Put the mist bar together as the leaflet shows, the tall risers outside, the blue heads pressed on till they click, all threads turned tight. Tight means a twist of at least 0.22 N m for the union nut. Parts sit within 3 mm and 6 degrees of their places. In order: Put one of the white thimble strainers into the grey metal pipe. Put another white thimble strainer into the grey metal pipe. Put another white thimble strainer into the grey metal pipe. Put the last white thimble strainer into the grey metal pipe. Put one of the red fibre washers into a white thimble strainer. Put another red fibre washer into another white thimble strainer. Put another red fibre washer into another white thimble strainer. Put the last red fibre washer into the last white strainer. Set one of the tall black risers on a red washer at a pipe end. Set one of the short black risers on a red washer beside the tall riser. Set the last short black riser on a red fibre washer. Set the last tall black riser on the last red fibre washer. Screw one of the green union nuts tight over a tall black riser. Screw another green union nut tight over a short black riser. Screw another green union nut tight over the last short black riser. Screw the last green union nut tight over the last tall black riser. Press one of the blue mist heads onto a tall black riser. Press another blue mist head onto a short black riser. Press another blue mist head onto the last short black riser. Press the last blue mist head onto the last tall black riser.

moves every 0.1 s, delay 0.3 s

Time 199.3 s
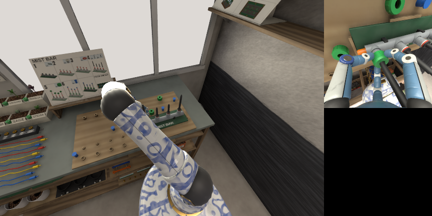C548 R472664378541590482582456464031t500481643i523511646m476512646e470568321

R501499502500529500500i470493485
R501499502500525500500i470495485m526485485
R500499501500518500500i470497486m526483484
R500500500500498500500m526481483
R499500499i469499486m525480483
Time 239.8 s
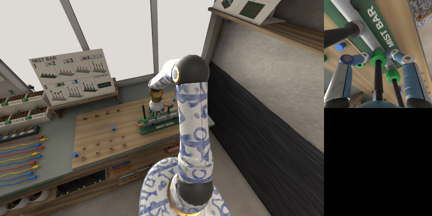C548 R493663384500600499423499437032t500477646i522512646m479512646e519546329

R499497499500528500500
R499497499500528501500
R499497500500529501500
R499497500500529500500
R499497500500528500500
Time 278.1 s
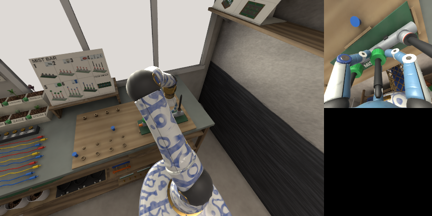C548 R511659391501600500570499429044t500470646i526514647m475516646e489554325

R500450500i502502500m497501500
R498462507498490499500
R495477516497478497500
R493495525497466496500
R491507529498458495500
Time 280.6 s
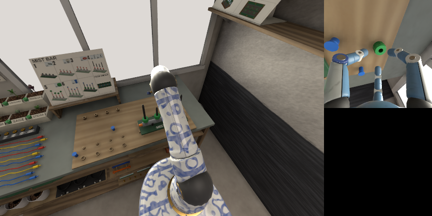C548 R497669438500594533502467594052t500465646i530517647m471517646e502570346

R500513500t500503500i495498499m504498499
R500509499t500501500i498499500m501499500
R500505500t500501500i498498500m502499500
R500503500t500505499i493496498m507496498
R500502500t500504500i496498500m503498500
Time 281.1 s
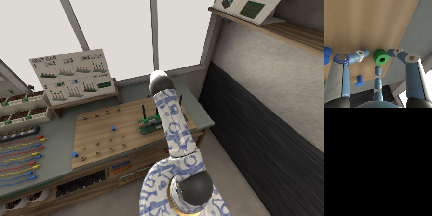C548 R496678439500595533502467595047t500468646i527516646m473516646e501575349

R500503500t500508501i496498501m503498501
Rt500510501i502501501m498502501
Rt500511500i501501500
Rt500505500i497498499m503499500
Rt500501498i490494497m510495497
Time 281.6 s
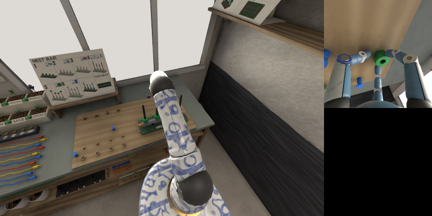C548 R496679439500594533502467594039t500476647i525514647m474514647e501576349

Rt500504496i484491494m516491494
Rt500507495i481490492m518490492
hold
R500497500i482494493
R500492500m518494493
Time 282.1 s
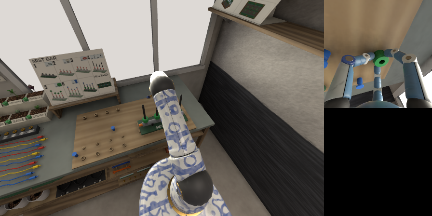C548 R496679439500594533502467594031t500483644i524510646m475511646e502576349

R502485498501497500500i482495493
R506478493501490500500
R512471488501481500500
R519463482501470500500
R524458477501463500500
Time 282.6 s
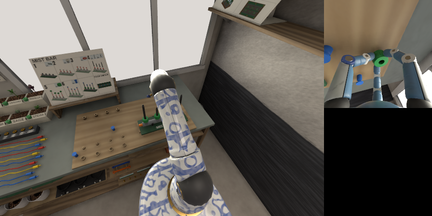C548 R497673437497594534496466594031t500483644i524509646m475511646e504571347

R526456474501459501500
R526456474500457501500
R527456475500456501500
R527457474500456502500
R527458474500456502500m519495493
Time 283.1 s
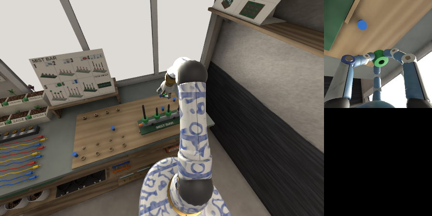C548 R507652426477593528441464572031t500483644i524510646m475511646e529553338

R527459474499455502500
R527459474499454502500t500505498i482496493
R527459474498454502500
R527461473498454502500
R525467476498457502500
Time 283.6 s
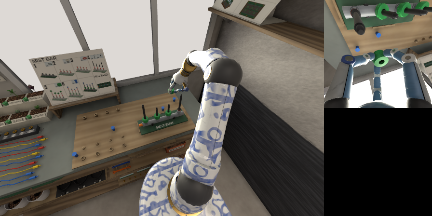C548 R521630412461592504408461507031t500483644i524510646m475512646e546550331

R519479481498467502500
R512490487498478501500
R506496494498489500500i481496493
hold
R500500500
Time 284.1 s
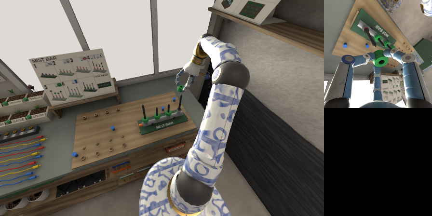C548 R532616400465591478423458451031t500483644i524510646m475512646e550553332

hold
R500503500
R499509500499500500500
R499516500
R499521500
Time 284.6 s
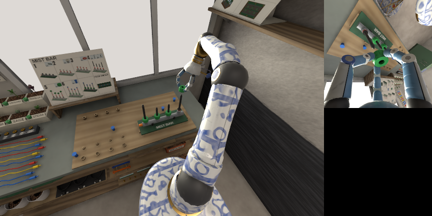C548 R532616400466591476425458449031t500483644i524510646m475512646e550554333

R500522500
R500520500
R500518500i481497492
R500515500
R500512500
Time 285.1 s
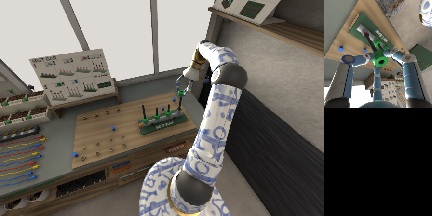C548 R532626400466590475425457449031t500483644i524510646m475512646e551556335

R501508500
R501506500
R500506500
R500505500
hold
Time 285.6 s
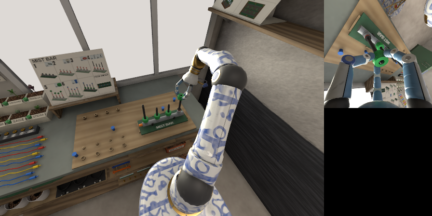C548 R532632400465590475425457449031t500483644i523510646m475512646e552557336

hold
hold
R500508500
R500518500
R500528500t500504498
R500535500
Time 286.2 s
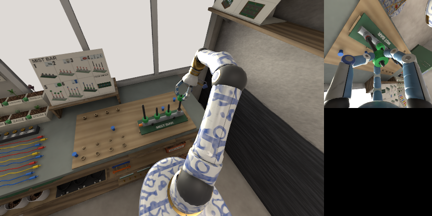C548 R532634400466591475425458449031t500483644i523510646m475512646e552557336

R500538500
R500538500
R500532500
R500524500
R500516500
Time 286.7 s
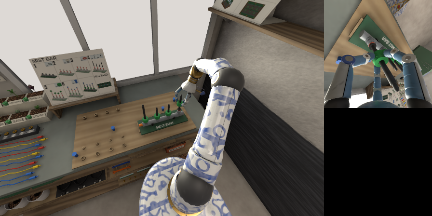C548 R532651400465590475425457450031t500483644i523510646m475512646e555564340

R500511500
R501507500
R501507500500502500500t500503499
R501506499500509500500t500501500i481494493m520493492
R501504497500519500500i482493493
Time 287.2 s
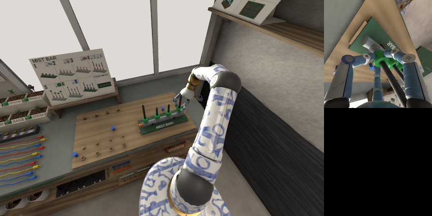C548 R532660400465590475425457450031t500484643i523512646m475513646e555567343

R502504495501532500500i483492493
R502504493501542500500
R500501493500547501500e497470475
R499501493500548501500i480496492e491471476
R498501493500547500500e488473476
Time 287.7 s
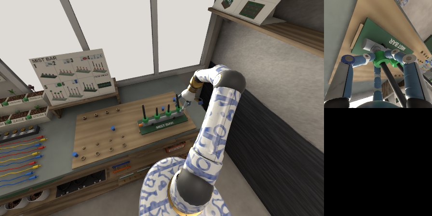C548 R532662399459591489412458477031t500483643i524511646m476514646e557560336

R496501493500547500500
R495501494499548501500m518492492
R495501495499546501500i486496495m514494495
R495501496500538500500t500501500i495499499m505498499
R495500497500528500500t500499500i501500500m500501500
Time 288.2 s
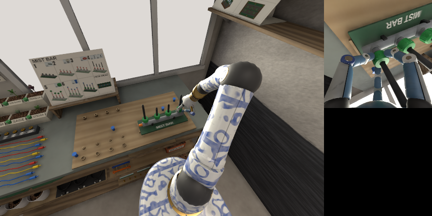C548 R532662397464590523425457551031t500483644i524510646m476514646e551546324

R497500499500515501500t500498500i501501500m499500500
Rt500498500i502501500m500500499
R499500500500501500500t500498500i502502500m500500499
R499500500t500492501i504503500m497502500
Rt500490501i503504500m496503500
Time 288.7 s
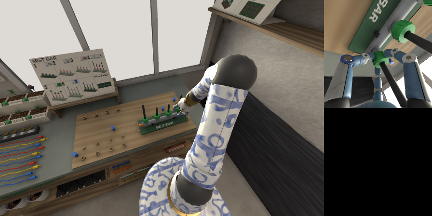C548 R531662396479590538460457581035t500481644i525510646m473515647e544542321

Rt500491502m496503500
R501500500500497500500t500494502i500503501m499501501
R502499501501487500500m501499501
R504499502502474501500m503498500
R504500504501459501500t500499500
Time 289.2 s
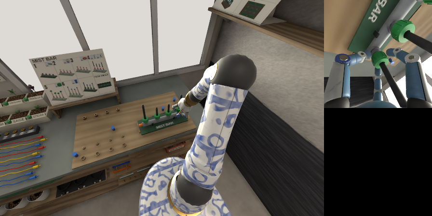C548 R531662396480590538459457581049t500470645i529515646m469518646e544542321

R504500506500449501500t500499500
R504500507499445500500
R503500507500445500500
R501500507500445500500e507533531
R499501507499445500500
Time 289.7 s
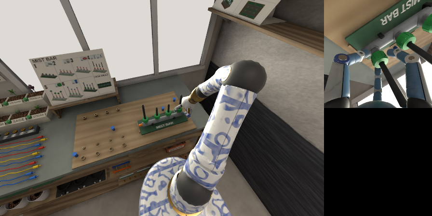C548 R532662397460590519420456539049t500468646i528516647m471516646e557551327

R497501506499445500500
R496500506499445500500
R495500506500445500500
R493500505500445500500
R492500503500445499500
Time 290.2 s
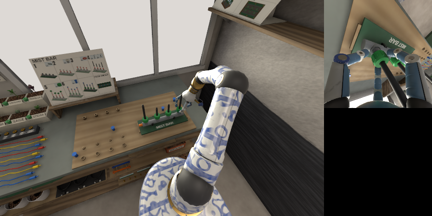C548 R532662399462589476424455453049t500467646i528516647m472516646e556569343

R492500502500448499500t500504500i496498500m503498500
R493500501500458499500t500509500i491495500m508496500
R495500500500470500500t500512500i489494500m510494500
R497499500500485500500t500506500i498499499m502499500
Rt500500499i494496497m505498498
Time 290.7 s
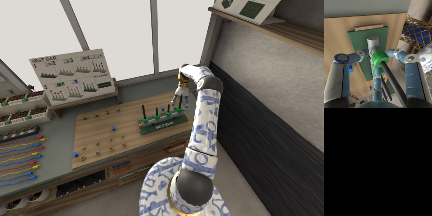C548 R531662401497590456495456411045t500469646i526515647m473515646e544578353

Rt500502497i488493493m511496495
R499500500500500500500t500507495i482490491m517492492
hold
hold
R501499501500511500500t500503499
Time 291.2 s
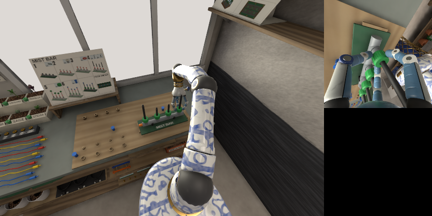C548 R530662400506590456512455411035t500478645i524513647m475512646e542578353

R503500500500524500500
R505500500500539500500
R506500499500549500500i483493493
R506500497500555500500
R506500496500556500500i482494493
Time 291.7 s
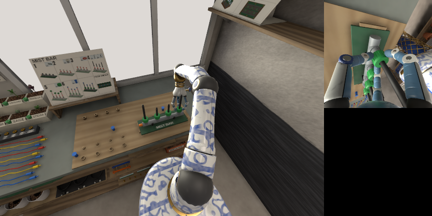C548 R530662400497589455493455411033t500480643i524512646m476511646e546578352

R505500495500557500500m515494494
R504500494500557501500
R503500493501556501500
R501500493500556500500i483495493
R500500493500557500500
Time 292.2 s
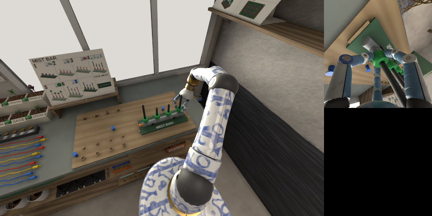C548 R532662399459589481418455464033t500480643i524512646m476511646e558565340

R499500493500557501500
R497500493500556501500
R496500494500553500500t500503499i487496495m512496495
R496500495500545500500t500501500i496499499m504499499
R497500497500531500500t500499500i501500500m500501500
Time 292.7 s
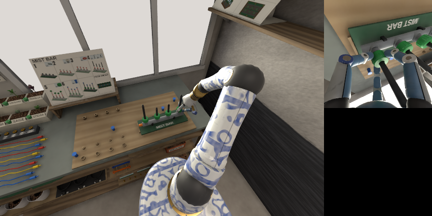C548 R532662397462589524426455550033t500480643i523512646m475511646e555548324

R500500499500507500500t500498500i502500500m500501500
R502500501499483500500t500497500i502501500m499500500
R504500503499463500500t500497500i502501500
R503500505500451500500t500497500i503502500m498501499
R504500506500446501500
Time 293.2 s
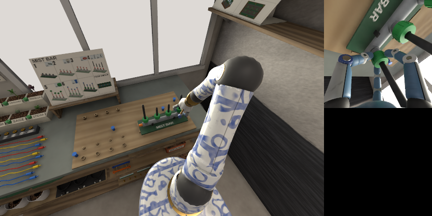C548 R531662396475590537451456575037t500478644i525512646m473513646e550544321

R503500506499445501500m499501500
R501501507499445500500t500496501i501501500m500502500
R499501507500445500500t500495502i500502500m500502501
R498500507500445500500t500494502i500502500
R497500506500446500500t500496502m500502501
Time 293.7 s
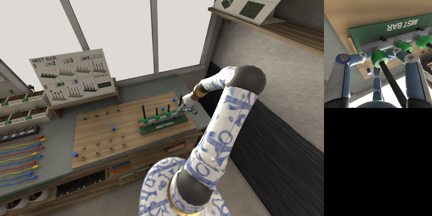C548 R532662398455589503411455507043t500475644i528514646m471513646e560558333

R494500505499445500500t500497501
R493500504499445499500
R492500504500445499500
R492500502500447500500t500502500i498499500m503498499
R493500501500456500500t500508500i493496500m508496499
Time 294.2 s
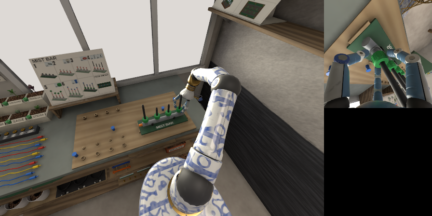C548 R532662400473589464446455429049t500468646i528516646m471516647e554576348

R495499500500468499500t500511500i490494500m511494500
R497500500500482499500t500511500i490494500m504498500
R498500500t500499500i498499499m503499499
Rt500500498i493495496m508497496
Rt500505496i487491492m515493493
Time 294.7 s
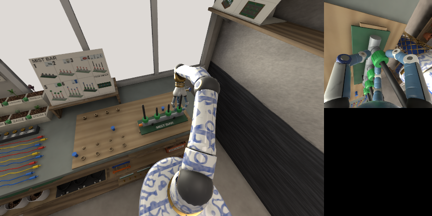C548 R530662400505589456511455411037t500476646i524514647m475513647e544579353

Rt500507496i486491492
R501500501500504500500t500507497i484491492m515493493
R502499501500515500500i484492493
R503499501501528500500t500505498
R505500500501542500500m515493493
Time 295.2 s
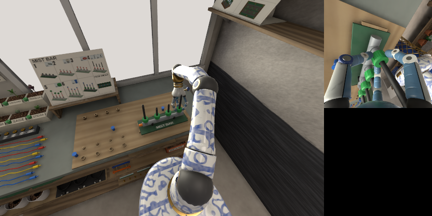C548 R530662400506589456512455412034t500479644i524513646m477512646e544579353

R506500499500552500500i484493493
R507500498500556501500
R506500496500556501500i483494493
R505500495500557500500
R504500494500557500500
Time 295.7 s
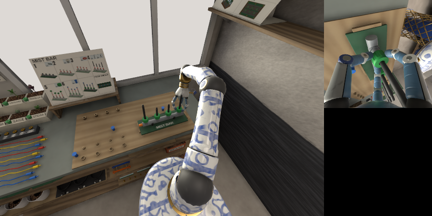C548 R531662400475589463448455427033t500479644i524512646m477512645e554575348

R503500493500556501500
R502500493500557501500
R500500492500557500500i484494494
R499499492500557500500
R497499493500556501500
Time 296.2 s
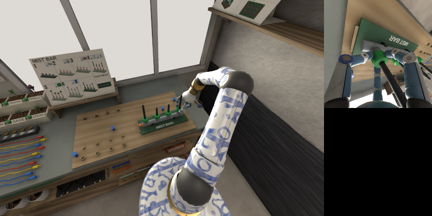C548 R532662398455589497411455495033t500479644i523513646m476511645e561557332

R497500494500552501500t500503499i491496497m510497497
R497499495500542500500t500501500i499499500m502500500
R498499496500525500500t500499500i501500500m500501500
R501500499500500500500t500498500i501501500m500500499
R503500501499477500500t500497500i502502500m500499499
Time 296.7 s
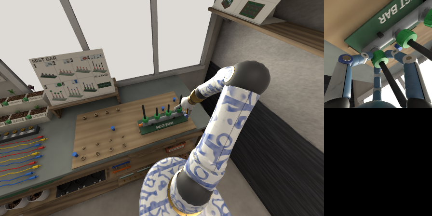C548 R531662397474590536449455573035t500479644i523513646m475512646e550544321

R504500503499460500500t500497500i503502500m499500499e523516512
R504500505500450500500t500497500m498501499e524523518
R503500506500446501500e522529524
R502501507499445501500t500498500m500501500
R501501507500445500500t500496501i501501500m500502501
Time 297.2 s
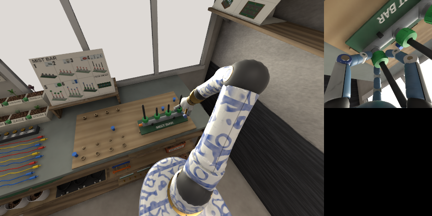C548 R532662397464590525427456552041t500475644i526514646m472513646e557549325

R499500507500445500500t500495502
R498500506500445500500t500495502m500502501
R496500506499445500500
R494500505499446499500
R493500504500446499500i501501500
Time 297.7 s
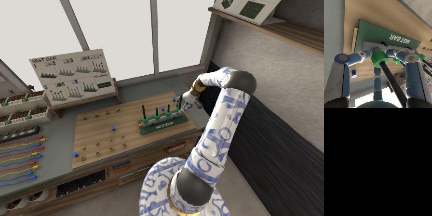C548 R532662399458589483417455467047t500470646i528516646m472515646e560567340

R492500503500445500500
R492500502500449500500t500504500i497498500m504498500
R493500500500459499500t500509500i491495500m509495500
R495499499500472499500t500511500i490494500m510494500
R497499500500486499500t500510500i490495500m502499500
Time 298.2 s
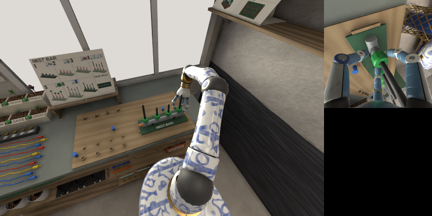C548 R531663400491589456483455412049t500468646i528516646m472516647e548579352

Rt500499499i497498498m504499498
R500500500500500500500t500502498i491494495m511496495
Rt500504496i489492493m515493493
R500500500500504500500t500504498i490494495m511495495
R501500501500515500500t500504498i488494495m512495495
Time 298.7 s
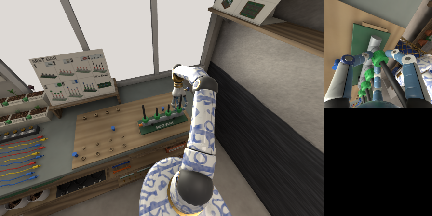C548 R530663400507589456513455411036t500477646i524515648m475513647e544579353

R503500501501528500500t500505498i486494494m514495495
R505500500501542500500t500506497i484493493m515493493
R506500499500551500500t500506497i483493493m515492493
R507500497500556501500
R506500496500556501500t500506498
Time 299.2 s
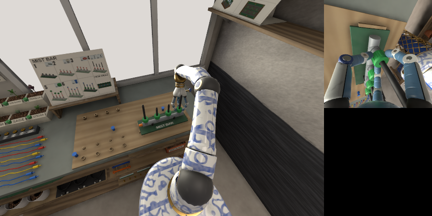C548 R530663400495590456488456411034t500479644i524513646m477512646e549578351

R505500495500556500500
R504500494500556500500
R503500493500557501500
R502500492500557501500i483494493
R500500492500556500500
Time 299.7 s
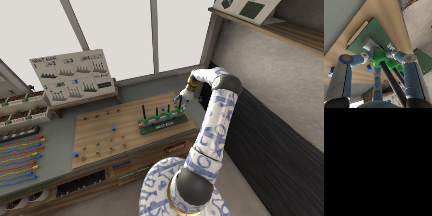C548 R532663399461590480420456460033t500479644i524512646m477511646e560565338

R498500493500556500500
R497500493500557500500
R497500494500552500500t500504499i490496497m510496497
R497499495500542501500t500501500i498499500m502499500
R498499497500524501500t500499500i501500500m499500500
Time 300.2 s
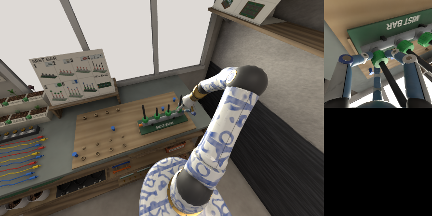C548 R532663397462590523424456547033t500479644i523513646m476511646e556548323

R500500499500500500500t500498500i501501500
R503500501500478500500t500497500i502501500m499500499
R504500503499460500500t500497500i502502500m499501499e524517510
R504500505499449500500t500497500i503502500m498502500e524524518
R503501506500445500500m498502500e521529524
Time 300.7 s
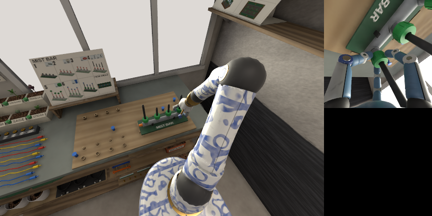C548 R531663396474590536448455573037t500477645i524514646m473512647e552545321

R503501506500445500500t500497500m499502500
R501500507500445500500t500496501m500502500
R499500507499445500500t500495501i501501500
R497500506499446500500t500496501m500501500
R496501506499445500500t500497501m500501500
